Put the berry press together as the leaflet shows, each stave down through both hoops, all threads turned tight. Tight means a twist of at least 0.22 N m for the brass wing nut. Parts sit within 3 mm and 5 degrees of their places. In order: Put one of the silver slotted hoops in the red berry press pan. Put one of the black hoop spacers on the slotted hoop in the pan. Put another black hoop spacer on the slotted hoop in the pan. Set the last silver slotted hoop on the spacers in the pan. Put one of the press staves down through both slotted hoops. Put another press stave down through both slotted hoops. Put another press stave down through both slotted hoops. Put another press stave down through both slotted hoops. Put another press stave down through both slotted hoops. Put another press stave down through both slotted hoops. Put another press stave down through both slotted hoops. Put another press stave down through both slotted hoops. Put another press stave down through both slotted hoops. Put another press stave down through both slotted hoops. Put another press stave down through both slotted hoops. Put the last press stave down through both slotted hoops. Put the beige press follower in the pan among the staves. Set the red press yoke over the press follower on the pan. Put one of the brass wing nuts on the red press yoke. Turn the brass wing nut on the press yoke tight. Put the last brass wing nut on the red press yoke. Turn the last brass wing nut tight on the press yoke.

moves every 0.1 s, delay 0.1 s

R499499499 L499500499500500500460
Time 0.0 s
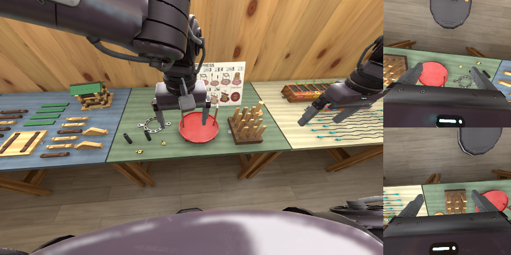C552 R596582314500600500400500491110e602501238 L488578310500600500400500491110e430485256

L496503501500495500460
L490508506500487500460
L484514511500479500460
L480519515500473500460
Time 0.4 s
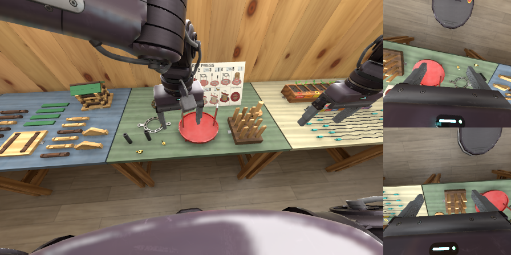C552 R596582314500600500400500491110e601501239 L486580312500600500403500478084e429486258

L478521516500470500465e487514524
R499499498 L477521517501469500500e484517526
L477521517501469500500
L478521516501469500500
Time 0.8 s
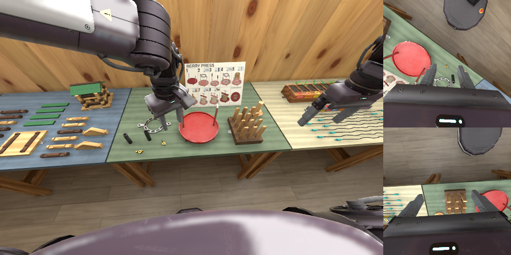C552 R596582314500600500400500491110e602501238 L476591321500600500426500432042e422493269

L478521516500469500500
L478521516500469500500
L478521517501469500500e487521519
L478521517501469500500e485525519
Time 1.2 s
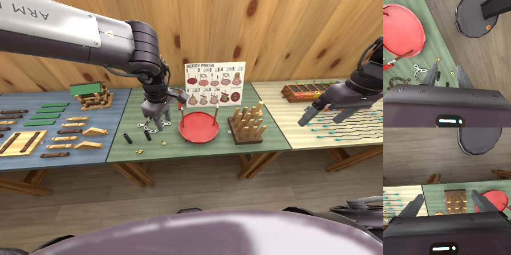C552 R596582313500600500400500491110e602501238 L468600328500600500460500408042e418498275

L478521517500469500500e484528520
L477521516500469500500e485528518
L477521516500469500500e488524514
L478521516501470500500e491523513
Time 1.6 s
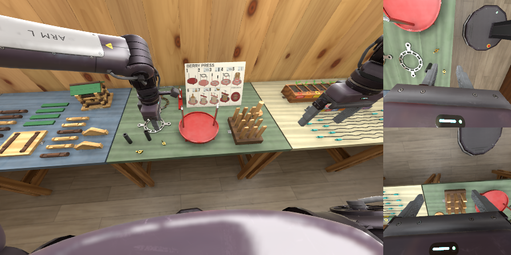C552 R596582313500600500400500491110e602501238 L458609336500600499507499400042e411510282

L479520516501470500500e490526513
L478521516500469500500e491528513
L478521517500469500500
L478521517501469500500
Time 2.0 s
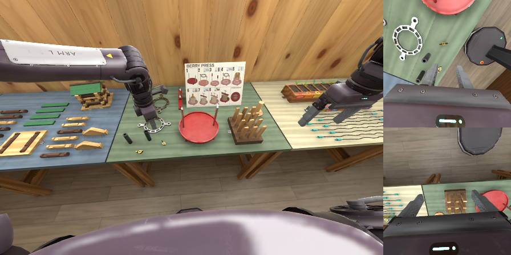C552 R596582313500600500400500491110e602501238 L449619344500600499552499415042e406521288

L478521517501469501500
L478521516500469501500
L478521516500469500500
L478521517501469500500
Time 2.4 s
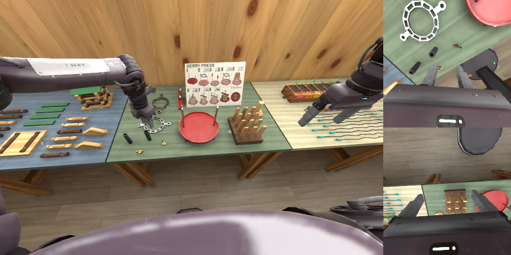C552 R596582313500600500400500491110e602501238 L438630353500600499589500454042e404532292

L479521517501470500500
L480521515500470500500
L484518511500474500500
L490515506501481500500
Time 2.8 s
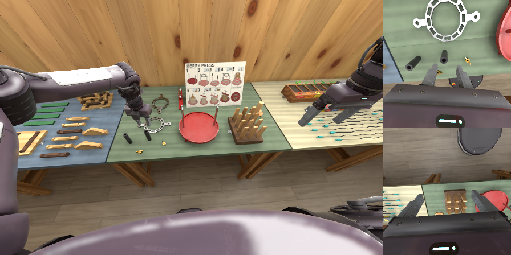C552 R596582313500600500400500491110e602501238 L431638359500600499600500492042e405539294

L495510502501489500500
L498503500501495500500
L499500499
hold
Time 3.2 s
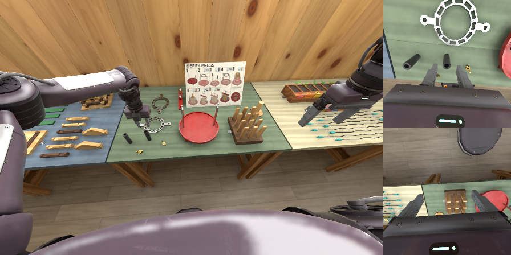C552 R596582313500600500400500491110e602501237 L429641361500600500600500507042e405544295

hold
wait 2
L499498498
L499498497
hold
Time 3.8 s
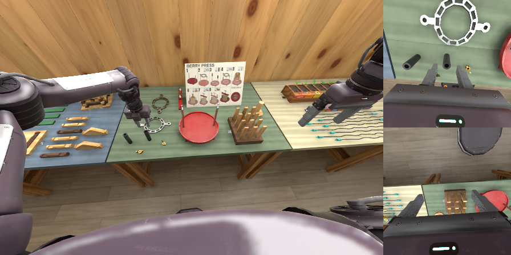C552 R596582313500600500400500491110e602501238 L429641361500600500600500507042e405544295

hold
hold
B502499500
B507498500
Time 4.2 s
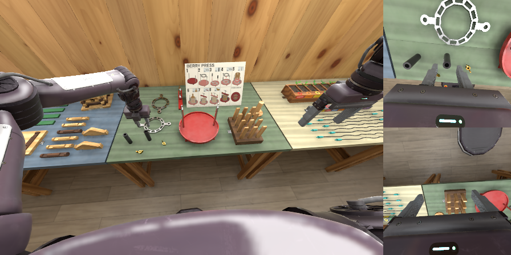C552 R596582313500600500400500491110e602501238 L429641360500600500600500507042e405544295

B513496500
B520493500
B527490500
B532489500
